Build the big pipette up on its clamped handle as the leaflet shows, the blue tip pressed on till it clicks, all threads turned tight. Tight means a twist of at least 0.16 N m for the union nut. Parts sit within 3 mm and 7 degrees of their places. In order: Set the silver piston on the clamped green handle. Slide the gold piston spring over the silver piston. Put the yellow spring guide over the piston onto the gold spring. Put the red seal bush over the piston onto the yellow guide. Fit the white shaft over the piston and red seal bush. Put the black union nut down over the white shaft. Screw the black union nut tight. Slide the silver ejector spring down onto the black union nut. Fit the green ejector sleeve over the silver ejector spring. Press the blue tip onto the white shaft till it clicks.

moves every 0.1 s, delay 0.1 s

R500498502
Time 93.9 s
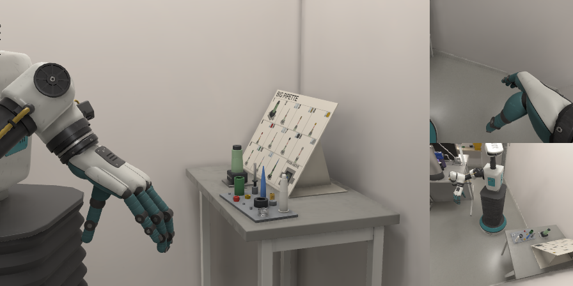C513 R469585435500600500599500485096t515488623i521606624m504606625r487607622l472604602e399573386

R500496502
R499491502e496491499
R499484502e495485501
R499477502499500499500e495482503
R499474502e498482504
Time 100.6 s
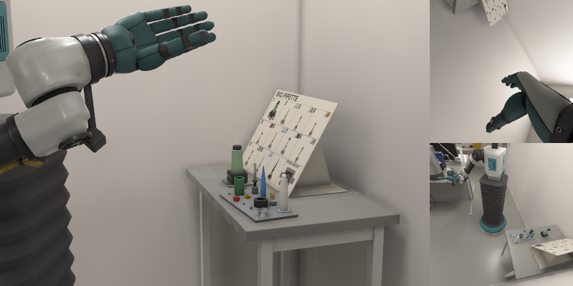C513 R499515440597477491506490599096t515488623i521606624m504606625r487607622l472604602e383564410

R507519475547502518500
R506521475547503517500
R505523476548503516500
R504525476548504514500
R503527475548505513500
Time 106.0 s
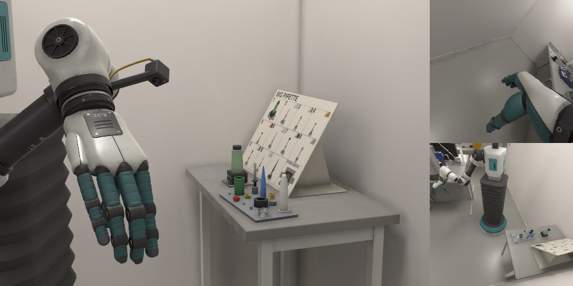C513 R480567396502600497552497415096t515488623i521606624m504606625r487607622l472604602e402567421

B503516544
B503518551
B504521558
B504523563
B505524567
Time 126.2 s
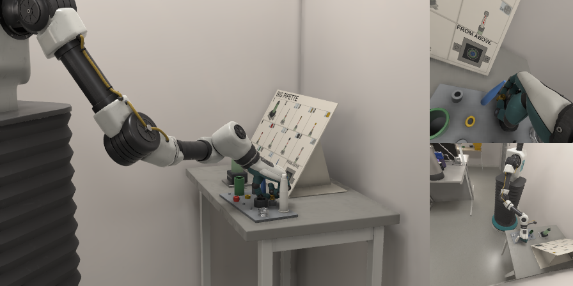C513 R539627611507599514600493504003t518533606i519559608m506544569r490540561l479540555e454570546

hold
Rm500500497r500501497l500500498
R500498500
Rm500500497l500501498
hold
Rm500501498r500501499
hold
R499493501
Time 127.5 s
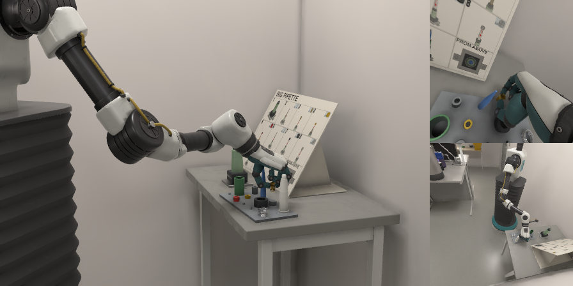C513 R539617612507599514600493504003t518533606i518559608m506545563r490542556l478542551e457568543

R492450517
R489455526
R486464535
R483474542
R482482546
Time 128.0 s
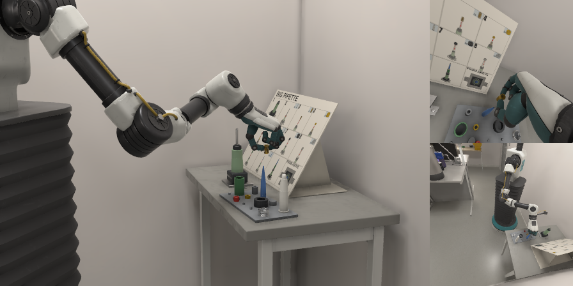C513 R535593622507599514600493504003t518533606i518559608m506545563r490542556l478542551e461566550

R481484548
R481485548
R480485548
R481485547
R481485546
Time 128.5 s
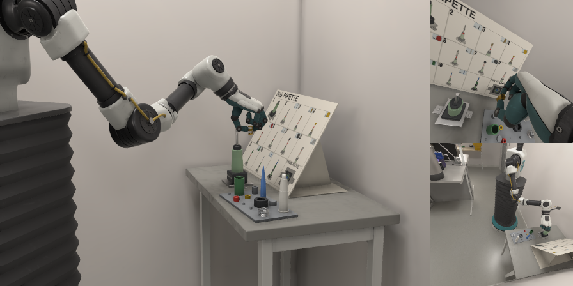C513 R524584650506599514600493504003t518533606i518559608m506545563r490542556l478542551e448566586

R483490540
R486499530
R491504519
hold
hold
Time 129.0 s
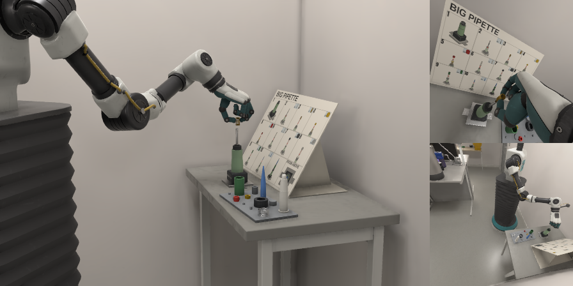C513 R517583666507599514600493504003t518533606i518559608m506545563r490542556l478542551e443562598

R499498499
hold
R498500500
R498502499
R498503498
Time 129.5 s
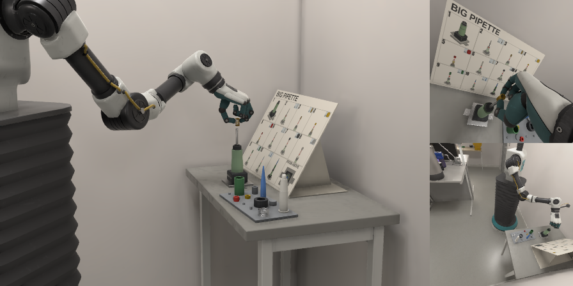C513 R517583667507599514600493504003t518533606i518559608m506545563r490542556l478542551e442562598

R499503498
R499502499t501503499r500501500
R499502499
R498501499
hold
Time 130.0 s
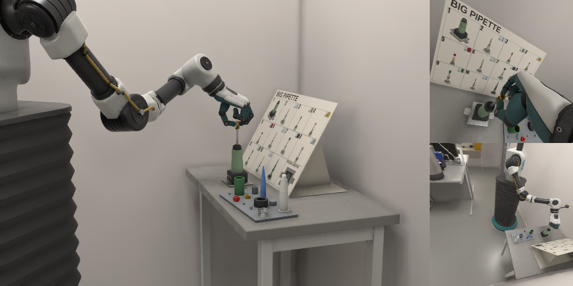C513 R517586666506599514600493504004t518533606i518559608m506545563r490543556l478542551e442563597

hold
R499498500
hold
R499501500
R499506500
R498511499
R498515499
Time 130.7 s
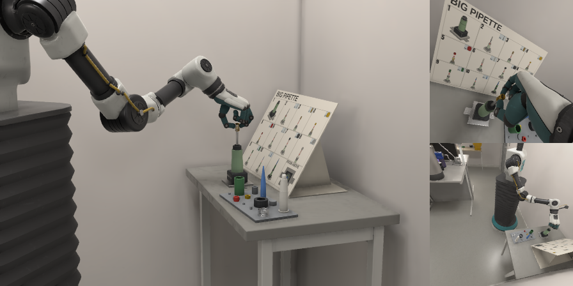C513 R517588666507599514600493504004t518533606i518559608m506545563r490543556l478542551e442564597

R499517500
R499516500
R499514499
R498509499
R498504500
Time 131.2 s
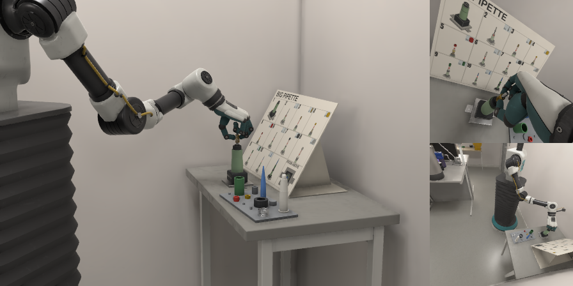C513 R517597666506599514600493504004t518533606i518558608m506545563r490543556l478542551e441565595

hold
hold
Rt500503499i500496498
Rt500501500i500499500
R499499499t500499500i500501500
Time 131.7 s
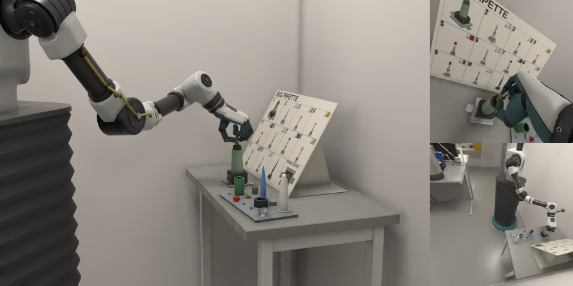C513 R517598666507599514600493504004t518533606i518559608m506545563r490543556l478542551e440565595

Rt500496500i500503500
Rt500494500i500505500
Rt499492500i499509500m500499505r500498503l501498503
Rt499496500i499506500m500498507r500499503l500499503
Rt499499500m500498508r500498507l501498505
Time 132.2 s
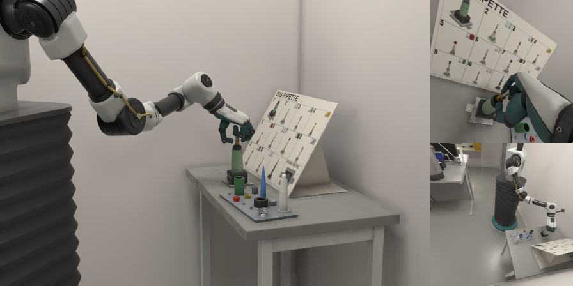C513 R517598666506599514600493504015t518525606i518567608m506543567r490542558l478541553e440565595

R499496499m500500506r500500504l500499502
R499490497m500501504r500500504l500500502
R500483492501501500500m500501503r500500502l500500502
R501483478502504500500r500500502
R503489463502507500500t500501500i500499500r500499503l501499503
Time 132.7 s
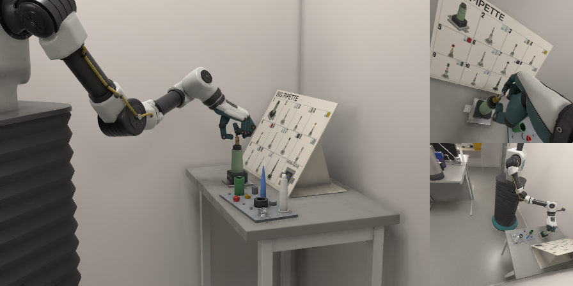C513 R518594664507599515600493502015t517526606i517568608m506543574r490541564l478540557e441566594

R504498453503509500500r500500502l501500501
R504503449504511500500r500499501l501500501
R504506448505515501500l500500501
R504508448506519500500
R504513450507521499500
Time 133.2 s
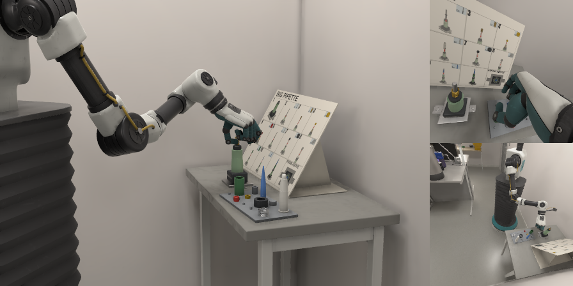C513 R521595639510597521598494480013t517527606i517567608m506543574r490540566l479539559e444573574

R503519455507521499500
R502530466505517499500
R500540477503512499500
R499544488502507499500
R499540495
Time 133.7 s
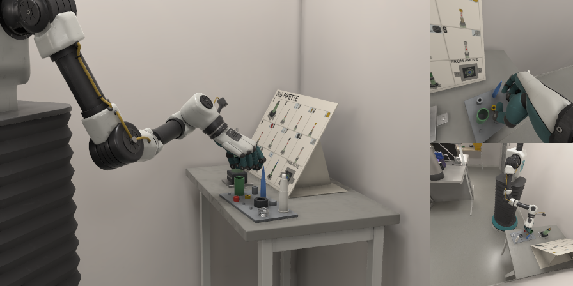C513 R523613620519595526587496451013t517527606i517567608m506543574r490540566l478539560e443577556

R499530498500501500500
R499519499
R500508500
hold
hold
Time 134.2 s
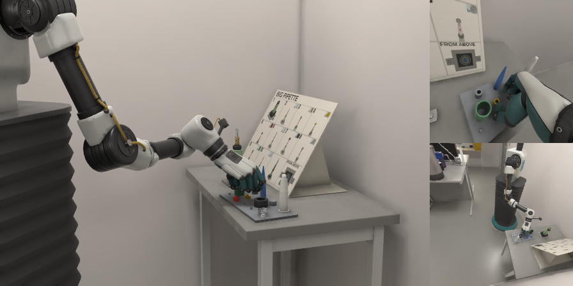C513 R523623619519595526587496450013t517527606i517567608m506543574r490540566l478539560e441577557

hold
R499504503500500499500
R500509505
R500511504
R499509503
R499507501501501500500t500503499i500497499m500500499r500500499l501500499
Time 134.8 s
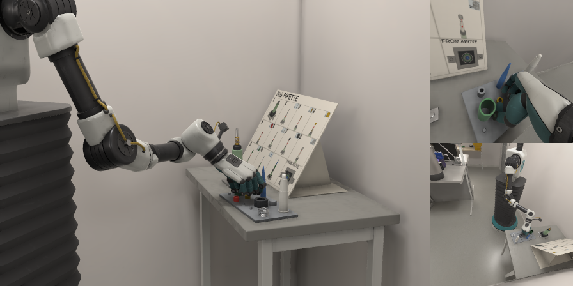C513 R523627621520595526586496450013t517527606i517567608m506543574r490540566l478539560e439578559

R499504500t499500500i500499500m500500501r500501500l501500500
R499501500t500502499i500498499m500500499
R499500500t500500501i500500501m500500501r500500501
Rt500503501i500496501
Rt500503501
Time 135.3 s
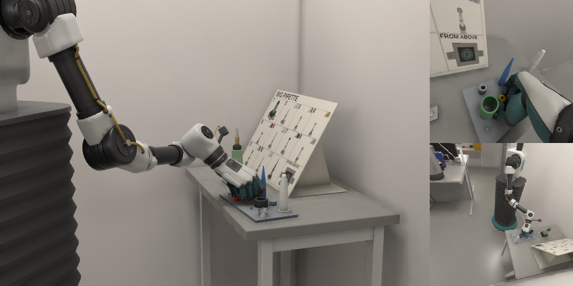C513 R523629621520594527586496449010t518529605i517565608m506543574r490540566l479539560e439578560

Rt500504501i501495500
Ri501494499
Ri501494499
Rt500499500i500498499r500500499
Rt500502498i500497497m500500498r500500498l500500498
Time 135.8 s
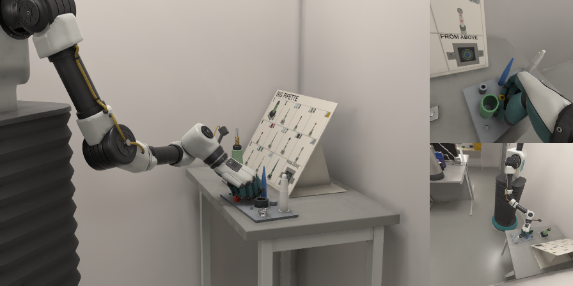C513 R523629621520594527586496449004t518532607i518559609m506543574r490540566l479539560e439578560

Rt500504497i501495496m500500497r500500497
Ri501495497m500500497r500500497l501500497
Rt500505498i501493497m500500497r500500497
Rm500500497r500500497l501500498
Rm500500497r500500497l500500498
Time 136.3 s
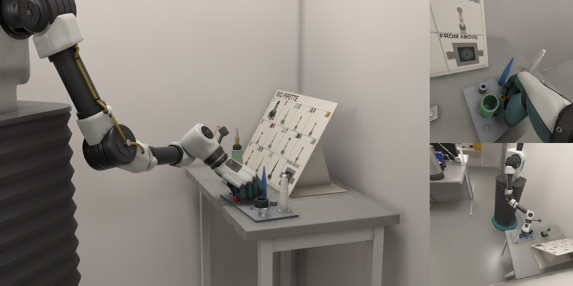C513 R523629621520594527586496449004t518533605i518560608m507543571r490540563l479539557e439578560

Ri501493497m500500497r500500497l500500498
hold
Rm500500497r500501497l500501498
hold
Rm500500497l500501498
hold
Rm500501498r500501499l500501498
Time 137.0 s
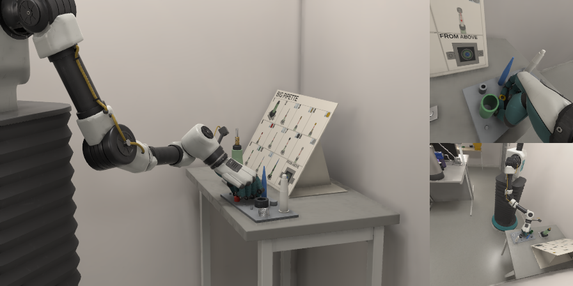C513 R523629621520594527586496449004t518533606i518560608m507544565r490541558l479541552e439578560

R499496499
R499491499
R498485498t500503499i501495498m500501499r499501499
R497481497t500501500i501497499m500500501r499501500l500500501
R498476498t500501499m500500502r500501501
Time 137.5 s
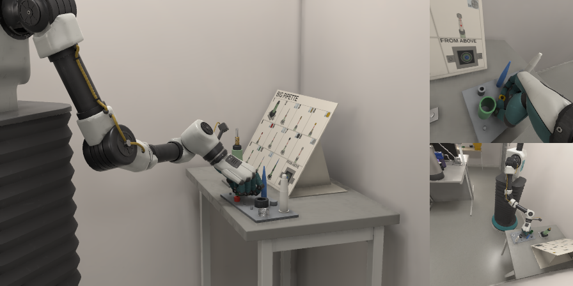C513 R523625620520594527586496449004t518533606i518560608m507545563r490542556l478541551e440578558

R499469500m500499503r500500502l501499502
R499459504l501499502
R498450509
R497449518500499500500
R496453527t500502499i500496498m500500501
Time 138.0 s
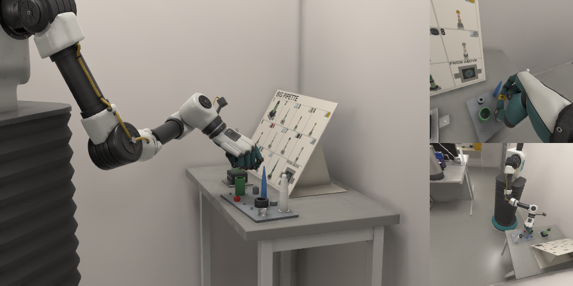C513 R522603624520594527586496450004t518533606i519560608m507544566r490542559l479541553e444576560

R495464538499499500500t500501499
R494473546
R494478551500499500500r500500501
R494479552
R494480550500499499500
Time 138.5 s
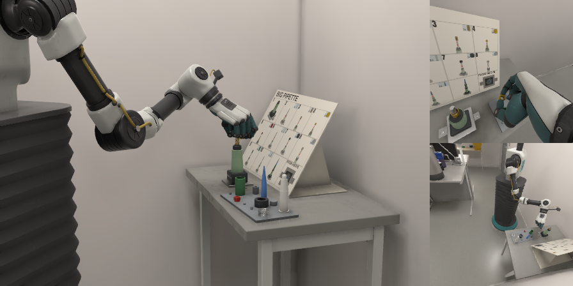C513 R520589645519594527587496451004t518533606i518560608m507544567r490542559l479541553e442572581

R494480549500498499500
R494488541
R495497530
R497501517
hold
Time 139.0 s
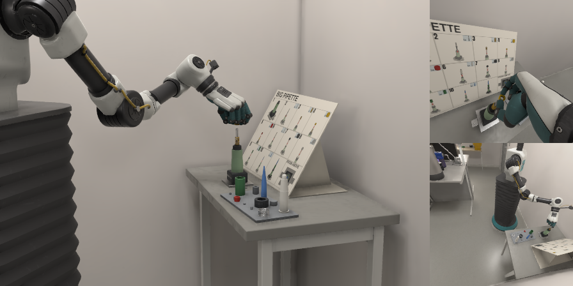C513 R517584667520594526588495452004t518533606i518560608m507544567r490542559l479540553e439560603

hold
hold
R498498499
hold
R498499500
R499501500
